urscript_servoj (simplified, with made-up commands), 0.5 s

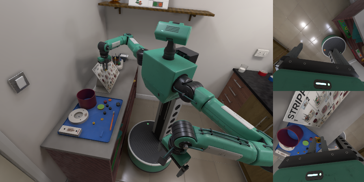R joints 80 103 -72 134 -83 94 -67, 329 -467 280, 1 0 -100, -99 -15 -1, 17. L joints 4 88 12 126 98 -104 37, 389 448 313, 0 0 -100, 0 -100 0, 110. Torso joints 661. Base. Camera 675 564 900, -44 -64 -63, -85 52 7
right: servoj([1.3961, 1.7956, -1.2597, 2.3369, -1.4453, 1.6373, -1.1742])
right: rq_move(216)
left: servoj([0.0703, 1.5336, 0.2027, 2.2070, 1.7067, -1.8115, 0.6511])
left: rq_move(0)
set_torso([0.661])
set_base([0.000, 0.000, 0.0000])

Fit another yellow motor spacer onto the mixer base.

right: servoj([1.4174, 2.0780, -1.2824, 2.1538, -1.4235, 1.6588, -1.3182])
right: rq_move(255)
left: servoj([0.0683, 1.5361, 0.1990, 2.2069, 1.7049, -1.8063, 0.6504])
set_torso([0.662])
set_base([0.000, 0.000, 0.0001])
